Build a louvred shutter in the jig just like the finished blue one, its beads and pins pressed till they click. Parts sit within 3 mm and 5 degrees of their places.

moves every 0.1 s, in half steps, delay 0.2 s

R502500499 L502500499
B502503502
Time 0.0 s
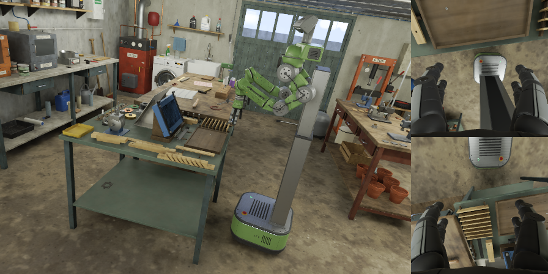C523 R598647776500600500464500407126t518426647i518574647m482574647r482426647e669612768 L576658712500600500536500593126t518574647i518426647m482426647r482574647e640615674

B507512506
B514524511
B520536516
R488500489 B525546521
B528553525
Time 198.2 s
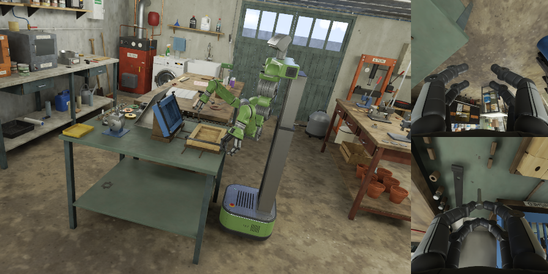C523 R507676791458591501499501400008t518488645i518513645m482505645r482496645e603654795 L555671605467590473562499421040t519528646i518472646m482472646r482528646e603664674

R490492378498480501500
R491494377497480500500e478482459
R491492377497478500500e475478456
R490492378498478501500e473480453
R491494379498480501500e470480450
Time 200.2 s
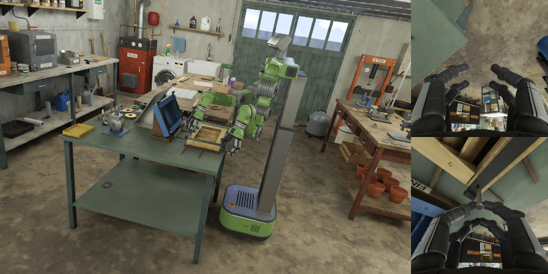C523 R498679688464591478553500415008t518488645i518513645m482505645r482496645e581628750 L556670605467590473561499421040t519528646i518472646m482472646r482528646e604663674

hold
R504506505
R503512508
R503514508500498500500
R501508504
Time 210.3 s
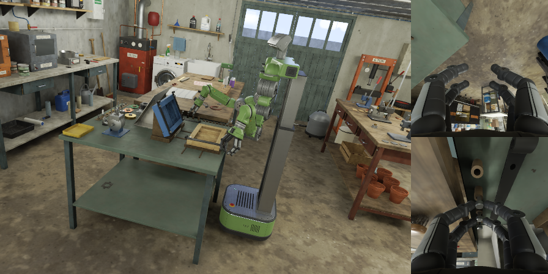C523 R498695832459591509478500402013t518486647i518515647m482513646r482489647e597656807 L556671605467590473561499421040t519528646i518472646m482472646r482528646e603664674

Ri500500499m500496500r500505500
Rm500495500r500504500
Rm500495500
R503496500t500507497i500489496m500490495r500510495
R503488500t500522489i500469483m500471481r500530480
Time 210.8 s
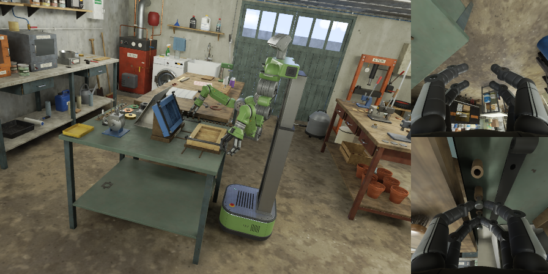C523 R498695832459591509478500402015t518485647i518515647m482508647r482494647e597656807 L556671605467590473561499421040t519528646i518472646m482472646r482528646e603664674

R503472500t500534479i500455468m500457464r500544462
R503454500t500536476i500453463m500455459r500547457
R505432496m500456460r500546458
R506418485500496500500
R517434448500490500500t500534477
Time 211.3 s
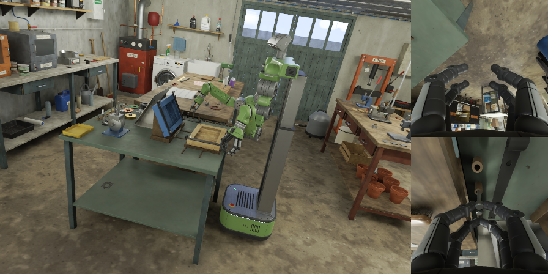C523 R499689831459591510478500402008t518488645i518512645m482505645r482496645e596655807 L555671605467590473561499421040t519528646i518472646m482472646r482528646e603664674

R529464411499484498500
R537486389499480498500
R538492383499478498500
R538494383499476498500
R538496383499476498500
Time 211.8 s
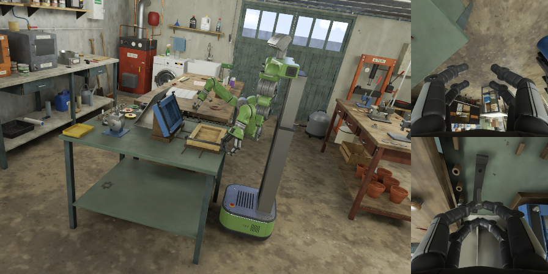C523 R505677809458591504492501400008t518488645i518512645m482505645r482496645e601654800 L556671605467590473562499421040t519528646i518472646m482472646r482528646e603664674

R538496383500476500500
R538496383500476500500
R539496385499478498500
R537496386497478500500
R537496386497476500500
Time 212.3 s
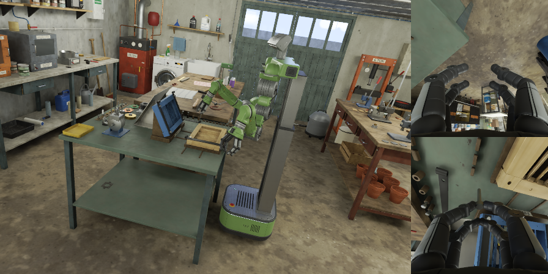C523 R514676782458591497511501401008t518488645i518512645m482505645r482496645e607656793 L556671605467590473562499421040t519528646i518472646m482472646r482528646e603664674

R536494385499476498500
R539494385499476498500
R537494386497476500500
R537494386497476500500
R537494386497476500500
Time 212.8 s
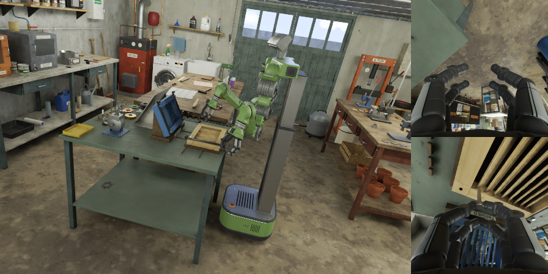C523 R524675749460591487533501405008t518488645i518512645m482505645r482496645e610656784 L555671605467590473562499421040t519528646i518472646m482472646r482528646e603664674

R537494386500478500500
R537494386500478500500
R537494386497476500500
R537494386497476500500
R537494386497478500500
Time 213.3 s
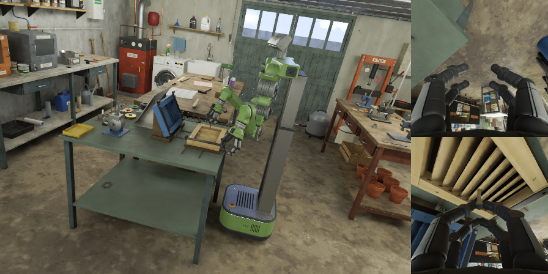C523 R533674721464591481549501413008t518488645i518512645m482505645r482496645e609654776 L556671605467590473562499421040t519528646i518472646m482472646r482528646e603664674

R537494386498478501500
R537494386498478501500
R535494390497478500500
R531504401497480500500
R526516420497484500500
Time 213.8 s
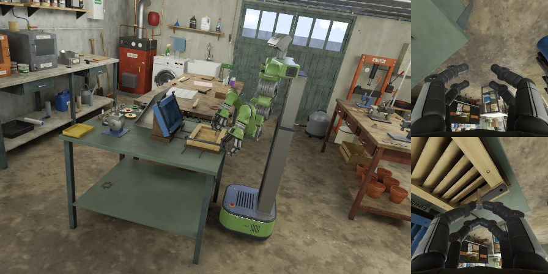C523 R544673688469591473567501426008t518488645i518512645m482505645r482496645e607649759 L556671605467590473562499421040t519528646i518472646m482472646r482528646e603664674

R515528455498490501500
R507532487
R502522503
hold
R500500503
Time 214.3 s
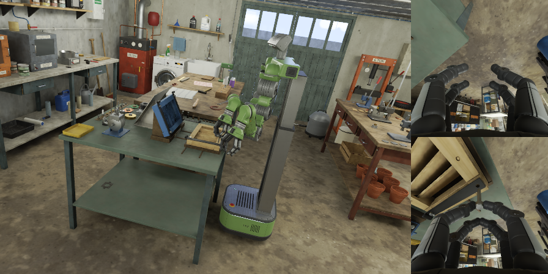C523 R547679677471591471572501431008t518488645i518512645m482505645r482496645e607648754 L556671605467590473562499421040t519528646i518472646m482472646r482528646e603664674

hold
hold
hold
hold
R500504503500500497500
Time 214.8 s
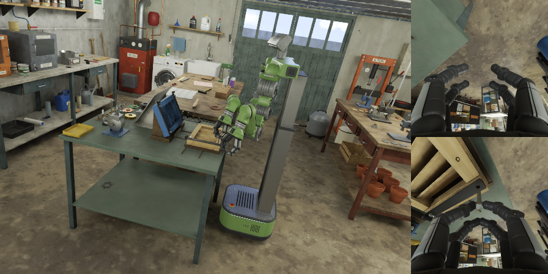C523 R547679677471591470572500431008t518488645i518512645m482505645r482496645e607649755 L556671605467590473562499421040t519528646i518472646m482472646r482528646e603664674

R498512504501498494500
R498514504
R501510502
R502504499
R502502499
R502504499
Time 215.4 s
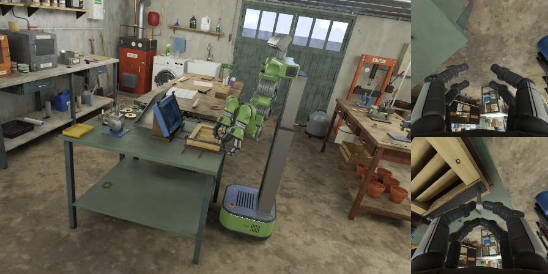C523 R546682677474592470573499432008t518488645i518512645m482505645r482496645e606649755 L555671605467590473561499421040t519528646i518472646m482472646r482528646e603664674

R502510499
hold
R502508503
hold
hold
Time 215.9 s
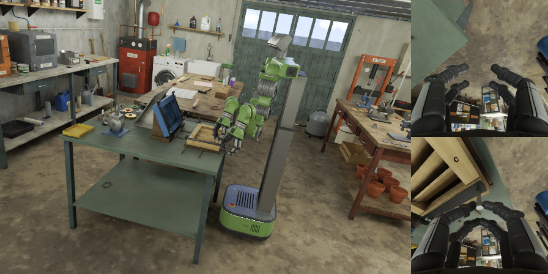C523 R546683677473592470573499432008t518489645i518513645m482505645r482496645e606649755 L556670605467590473561499421040t519528646i518472646m482472646r482528646e603664674

R502498503t500533479i500453463
R502490503
R502482503
R503478500
R503484500
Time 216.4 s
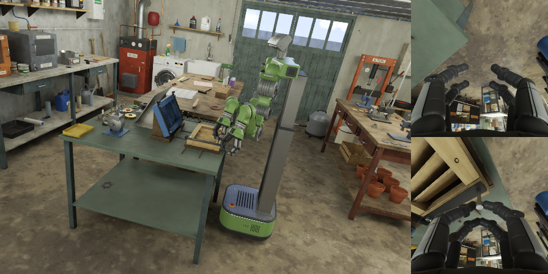C523 R546682677474592470573499432008t518488645i518513645m482505645r482496645e606648755 L555671605467590473561499421040t519528646i518472646m482472646r482528646e603664674

hold
R502498503
hold
hold
hold
R502504503
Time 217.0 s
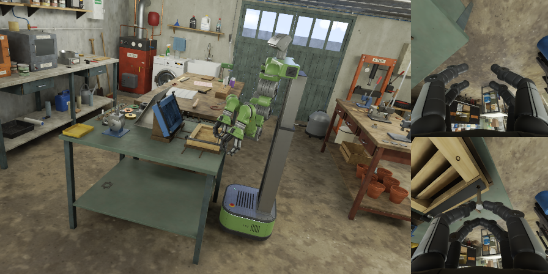C523 R546679677474592470573499431008t518488645i518513645m482505645r482496645e606648754 L555671605467590473561499421040t519528646i518472646m482472646r482528646e603664674

R502512506500502500500
R502514506
R502508503
R502504499
R502504499
R502506499
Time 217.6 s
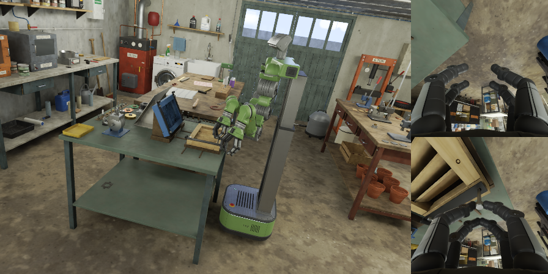C523 R546682677473592470572499431008t518488645i518513645m482505645r482496645e606649755 L556671605467590473561499421040t519528646i518472646m482472646r482528646e603664674

R503510500
hold
hold
R501498502
hold
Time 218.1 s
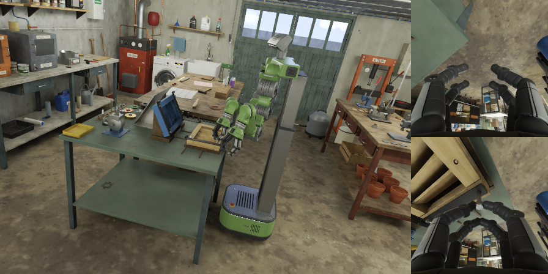C523 R546684677473592470572499431008t518488645i518513645m482505645r482496645e607650755 L556671605467590473561499421040t519528646i518472646m482472646r482528646e603664674

hold
hold
R502510503
R502520503
R503524500
R503524500
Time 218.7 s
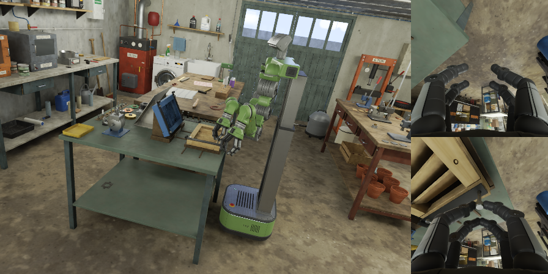C523 R546685677473592470572499431008t518488645i518513645m482505645r482496645e607650755 L556671605467590473561499421040t519528646i518472646m482472646r482528646e603664674

R502526503
R502526503
hold
hold
hold
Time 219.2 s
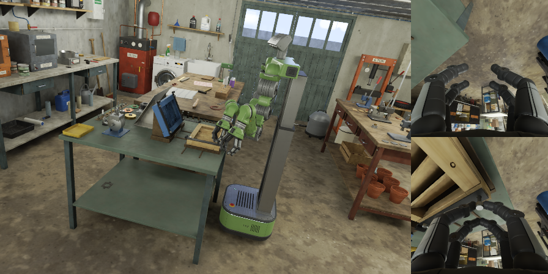C523 R546689677473592470572499431008t518489645i518513645m482505645r482496645e607651756 L556670605467590473561499421040t519528646i518472646m482472646r482528646e603664674

Re503492508
hold
hold
Rt501526485i499461474m500463473r500537471
R502508503t500509496i500485494m500486493r500515493
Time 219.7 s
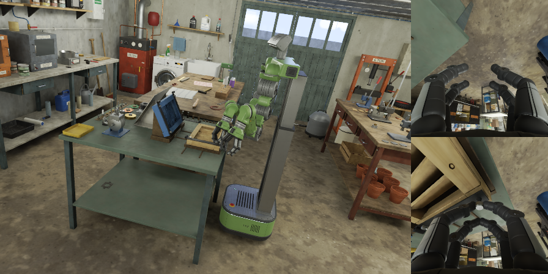C523 R546689677473592470572499431008t518488645i518513645m482505645r482496645e607651756 L556670605467590473561499421040t519528646i518472646m482472646r482528646e603664674

Rt500499500i500500501m500500501r500500501
R502506503t500499500i500501500m500501500r500499500
R502502503t500499500i500501500m500501499r500499499
R501492502t500498500i500501499m500501499r500499499
R501480502t500497500i500502499m500502499r500498499
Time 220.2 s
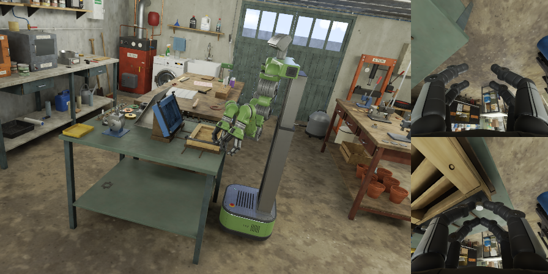C523 R546690677474592470572499431013t518486645i518515646m482508646r482494647e607651756 L556671605467590473562499421040t519528646i518472646m482472646r482528646e603664674

R504468502
R512470493t500500499e502482493 Le499502498
R523482484t500501501i500501501m500506501r500494501
R520498484t500500501i500500501m500507501r500491501
R514510489t500499501i500500501m500507501
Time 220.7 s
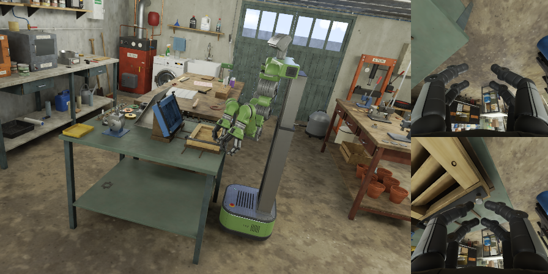C523 R547685676473592470572498431017t518484645i518517645m482510645r482492645e608648755 L556670605467590473561499421040t519528646i518472646m482472646r482528646e603664674

R508518497i500500501r500494501
R506528501499500498500t500499501
R504534502t501498501r500499500
R504536502t501498502
Rt501497502
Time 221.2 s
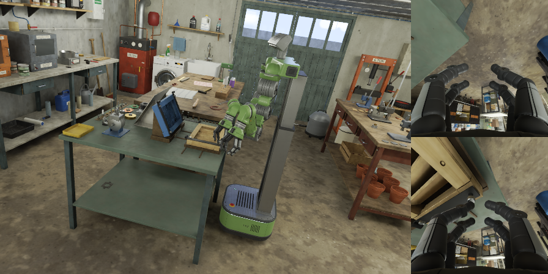C523 R549686674473591470572499431018t518484645i518518647m482517646r482482647e608649754 L556670606467590473561499421040t519528646i518472646m482472646r482528646e603664674

R504518502
R504506502
R504494502t501497502
R504492502
Rt501499501
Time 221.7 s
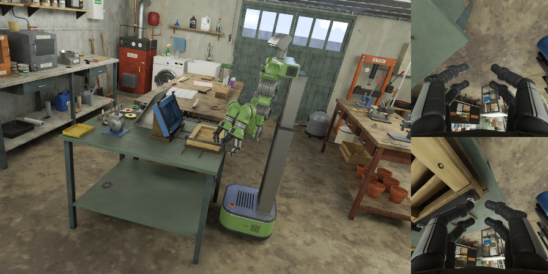C523 R550688674473592471572499431020t518482646i518518647m482517646r482483646e608649754 L556671605467590473562499421040t519528646i518472646m482472646r482528646e603664674

Rt500501500
Rr500499500
R501494502t499499499i500502500m500503500r500497500
R501476502t499497499i500504500m500504500r500496500
R498458507
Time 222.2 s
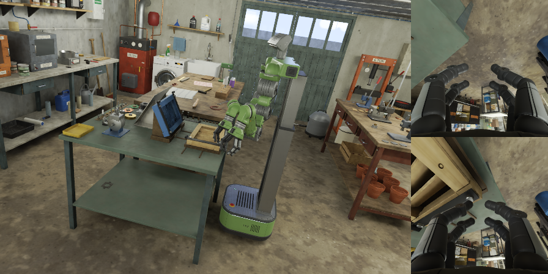C523 R550687674474592470572498431021t519481647i518518647m482517646r482483647e609649754 L556670605467590473562499421040t519528646i518472646m482472646r482528646e603664674

R487456538500508497500
R476466575502516493500
R467484603504520492500
R461502615504524492500
R458514620503526490500
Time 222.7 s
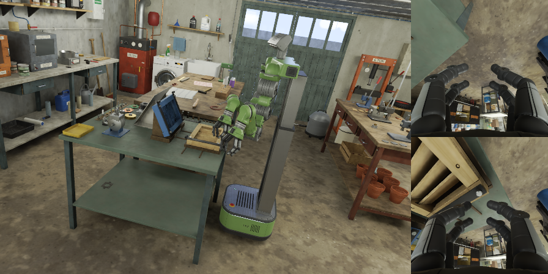C523 R546678684474592472567497426027t518478646i518521647m482521646r482479647e607648760 L556671605467590473561499421040t519528646i518472646m482472646r482528646e603664674

R456514619504526489500
R458514620504526489500
R459514619505526491500
R459514619505526491500
R458514620504526489500
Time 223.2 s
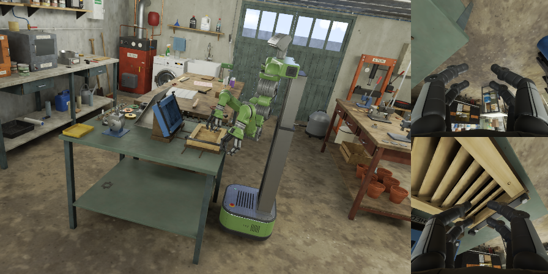C523 R536681711477595479551493414027t518478646i518522647m482521646r482479647e605651770 L555671605467590473561499421040t519528646i518472646m482472646r482528646e603664674

R458514620504526489500
R458514620505526491500
R459514619505526491500
R459512619505526491500
R459512619504526489500
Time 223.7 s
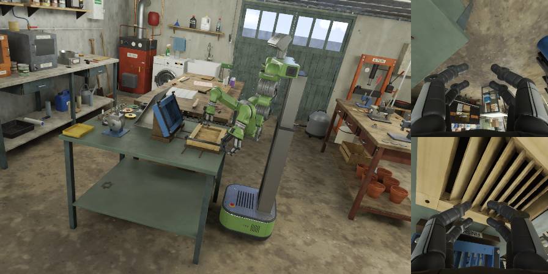C523 R523685745482598488527493404027t518478646i518522647m482521646r482479647e600651782 L555671605467590473561499421040t519528646i518472646m482472646r482528646e603664674

R458512620504526489500
R459512619505526491500
R458512618504526492500
R458512618504526492500
R459512619504526492500
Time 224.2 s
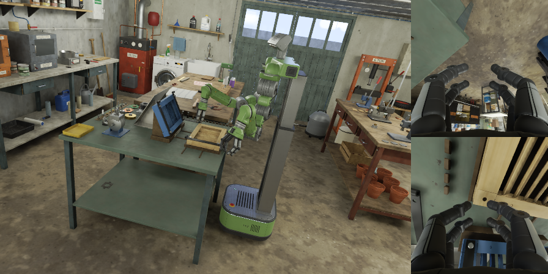C523 R512689776489599494503494400027t518478646i518522647m482521646r482479647e591648791 L555671605467590473561499421040t519528646i518472646m482472646r482528646e603664674

R459512619505524491500
R458512618504524492500
R460516614505524493500
R466524601503522495500
R478532566503514498500
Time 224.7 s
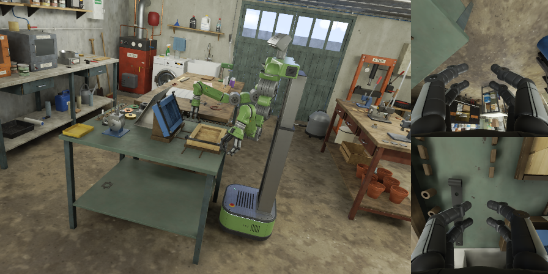C523 R500693807498600498480497402027t518478646i518522647m482521646r482479647e577640803 L555671605467590473561499421040t519528646i518472646m482472646r482528646e603664674

R491536527
R501526504
R503508498501500502500
R503500498
hold
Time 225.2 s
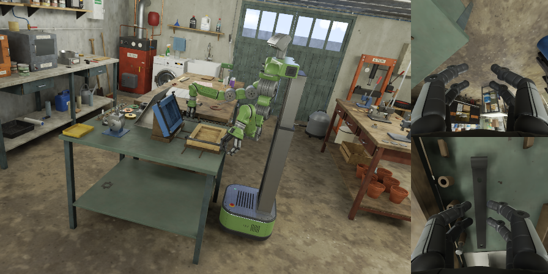C523 R496700818500600500472500404027t518478646i518522647m482521646r482479647e573638807 L555671605467590473561499421040t519528646i518472646m482472646r482528646e603664674

hold
hold
hold
R502500499
hold
hold
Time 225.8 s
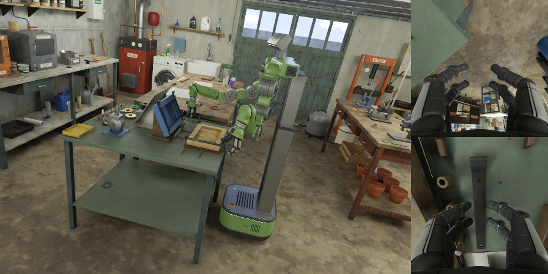C523 R496700818500600500472500404027t518478646i518522647m482521646r482479647e573639806 L555671605467590473561499421040t519528646i518472646m482472646r482528646e603664674

hold
R503512500
R503526500500498500500
R503530500
R503522500
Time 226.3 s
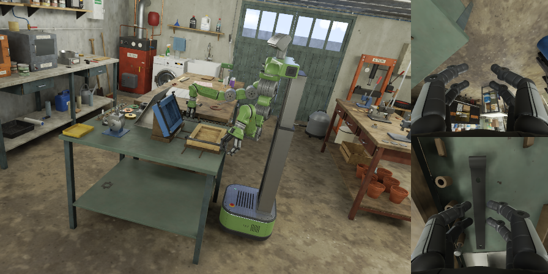C523 R496702818500600500473500404027t518478646i518522647m482521646r482479647e572639806 L556671605467590473561499421040t519528646i518472646m482472646r482528646e603664674

R503510500
hold
hold
R501504502t500505500i500495500m500496500r500505500
R501510502
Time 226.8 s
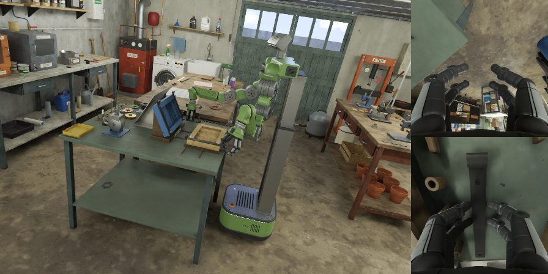C523 R496706817500600500473500404027t518478646i518521647m482521646r482479647e572640806 L556671605467590473561499421040t519528646i518472646m482472646r482528646e603664674

Rt500505500i500495500m500496500r500505500
Rt500498500i500495500m500496500r500499500
Rt500501499i500498499m500499499r500502499
Rt500507498i500491497m500492497r500510497
Rm500493498
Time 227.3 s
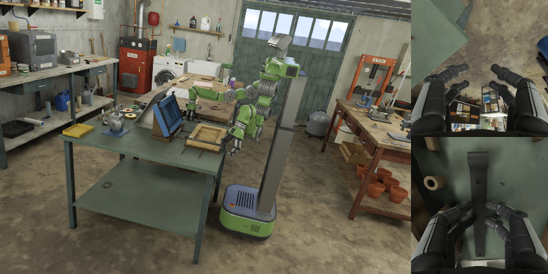C523 R496707817500600500473500404022t518481647i518518647m482517646r482481647e572640806 L556671605467590473562499421040t519528646i518472646m482472646r482528646e603664674

Ri500493498
Ri500493498m500493498
Rt500503499i500492497m500492497r500509497
Ri500490497m500491497r500510497
Rt500505498i500489496m500490496r500512496
Rt500506498i500488496m500488496r500513495
Rt500507497i500487495m500487495r500514494
Ri500485494m500486494r500516494
Rt500508496i500484493m500484493r500517493
Rt500509496i500483493m500483493r500518492
Rt500510495i500481492m500482492r500519491
Rt500511495i500480491m500481491r500521491
R507508502t500512495i500479491m500479491r500522490
R507490502t500513494i500478490m500478490r500523489
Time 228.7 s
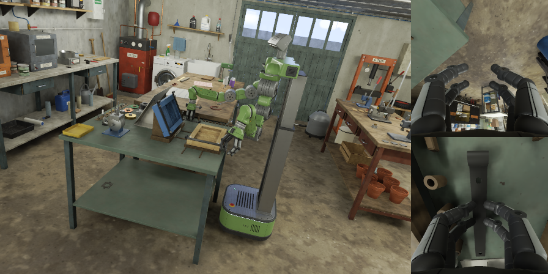C523 R495706817499600500473500404012t518487645i518515645m482515645r482484646e572640806 L556671605467590473561499421040t519528646i518472646m482472646r482528646e603664674

R508466501499498498500i500477489m500477489r500524489
R517438492500482500500t500515493i500476488m500476488r500526488
R530426484500464500500i500474488m500475488r500527487
R543442476500450500500t500516492i500473487m500474487r500528486
R547464473500440500500t500517492i500472486m500473486r500529485
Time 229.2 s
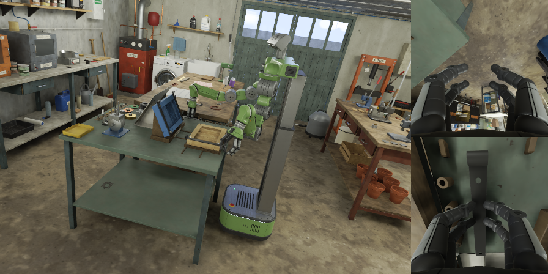C523 R499697816500600500485500401012t518487645i518515646m482515646r482484646e576640805 L555671605467590473561499421040t519528646i518472646m482472646r482528646e603664674

R550480470499434498500t500518491i500471485m500471485r500530484
R549484471500434497500t500519490i500470484m500470484r500531483
R546484471502434499500t501520490i500469483m500469483r500532482
R544484468500434500500t500521489i500468482m500468482r500533481
R538484465499434498500i500467481m500467481r500534480
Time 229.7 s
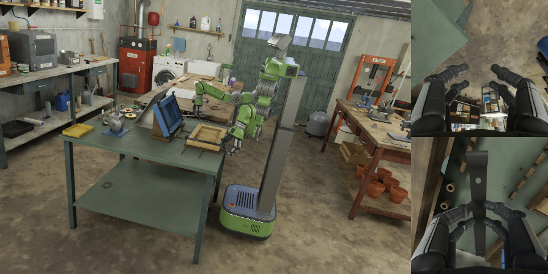C523 R511691809500600501540501408012t518487645i518515646m482515646r482484646e587643801 L555671605467590473562499421040t519528646i518472646m482472646r482528646e603664674

R534486463499434498500t500522488i500466480m500466480r500535479
R530488464499434498500t501523487i500465479m500465479r500536478
R526488462499434498500i500464478m500464478r500537477
R523490461500434500500t500524486i500463477m500463477r500538476
R520490461500436500500t500525486i500462476m500462476r500539475
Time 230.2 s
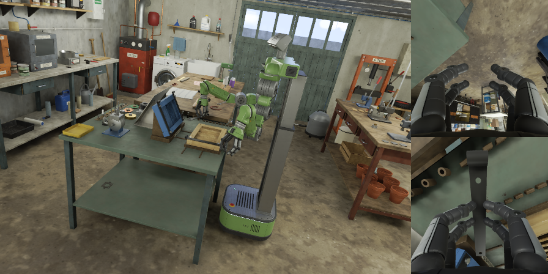C523 R519688799500600500585500447012t518487645i518515646m482515646r482484646e594642798 L556671605467590473562499421040t519528646i518472646m482472646r482528646e603664674

R519490459500436500500t500526485i500461475m500461475r500540474
R516490459499436498500t501527484i500460474m500461474r500541473
R516492459499436498500i500460473m500460473r500542472
R516492459500436500500t500528483i500459472m500459472r500543471
R518492458500436500500t500529482i500458470m500458470r500544469
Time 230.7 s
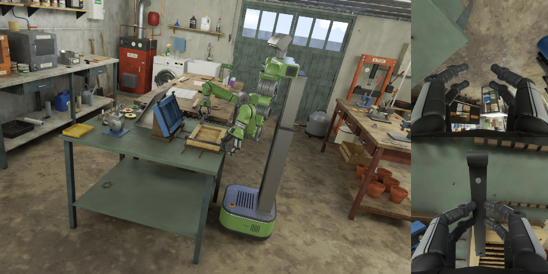C523 R523686788501600500600499502012t518487645i518515646m482515646r482484646e598639794 L556671605467590473562499421040t519528646i518472646m482472646r482528646e603664674

R519490459499436498500
R517490461497436500500t501530481i500456468m500456468r500545467
R516490459497434500500
R516492459500436500500t500531479i500455466m500455466r500547465
R516492459500436500500t500532479i500454465m500454465r500547464
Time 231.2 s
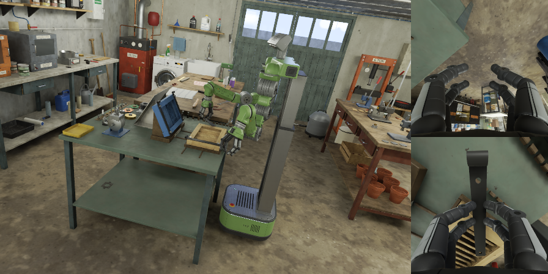C523 R527684777501600500582499558012t518487645i518515646m482515646r482484646e602636790 L556671605467590473562499421040t519528646i518472646m482472646r482528646e603664674

R517492461498436501500t500533478i500453464m500453464r500548463e506504488
R516492462497436500500e506504488
R517502461499438498500e506506488
R515510465500444500500e506504488
R511528478500466500500e505512493
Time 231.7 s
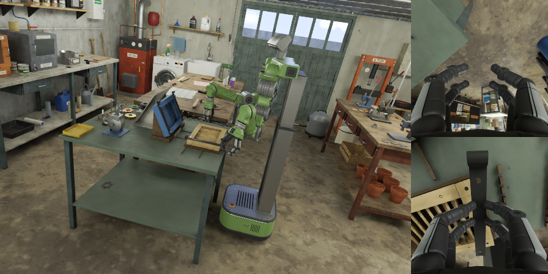C523 R531683766500600500536500593012t518487645i518515646m482515646r482484646e604636787 L556670605467590473562499421040t519528646i518472646m482472646r482528646e603664674

R504532492
R503524500497498500500
hold
hold
hold
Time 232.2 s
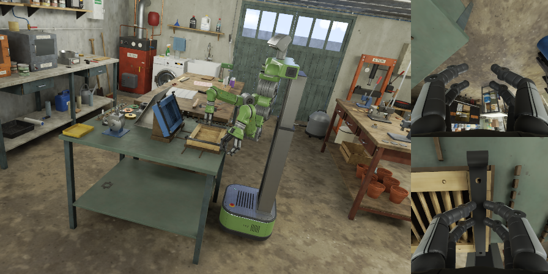C523 R532690763501600500521500598012t518487645i518515646m482515646r482484646e605639786 L555671605467590473561499421040t519528646i518472646m482472646r482528646e603664673

hold
R504506502502500499500
R505512503
R505514503
R502510503
hold
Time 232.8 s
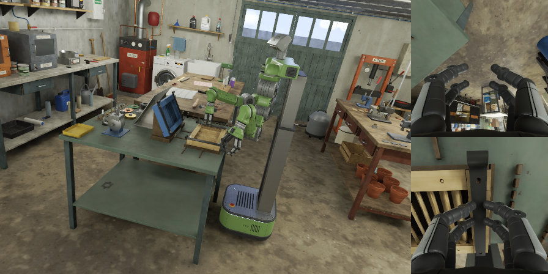C523 R533692764501600501521499598012t518487645i518515646m482515646r482484646e605640786 L555671605467590473561499421040t519528646i518472646m482472646r482528646e603664673

R503500500
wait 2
Rt501532478i500454464m500454464
Rt501524486i500462476m500462476r500539476
Rt500507497i500485493m500485493r500516493
Rt500494501i500503500m500503500r500498500
Rt500492502i500506501m500506501r500495501
R502494503t501491502i500507501m500507501r500494501
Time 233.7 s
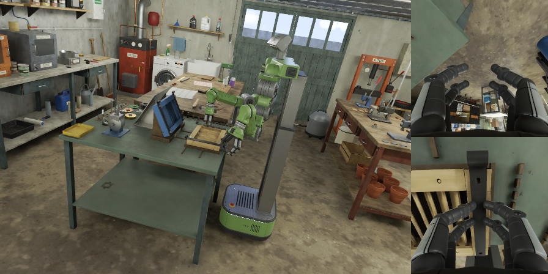C523 R533693764501600501521499598012t518487645i518515646m482515646r482484646e605640786 L556671605467590473561499421040t519528646i518472646m482472646r482528646e603664673

R502480503t501493502i500505501m500505501r500495501
R501462502t500498500i500501500m500501500r500499500
R501452502t500501500
R503452500
R503470500
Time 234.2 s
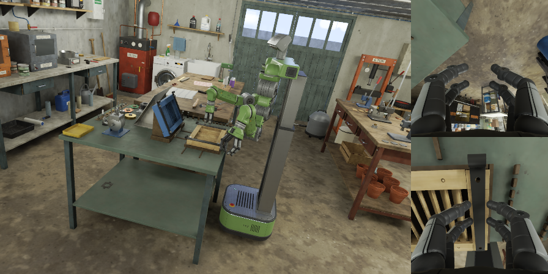C523 R533686764501600500521499598027t519478647i518521647m482521647r482479647e605637786 L555671605467590473561499421040t519528646i518472646m482472646r482528646e603664673

R503488500
hold
hold
R492498516499516498500t500503499i500497499m500497499r500503499
R482498532495534497500t500510496i500487495m500486495r500514495
R472500548492556496500t500503499i500497499m500497499r500504499
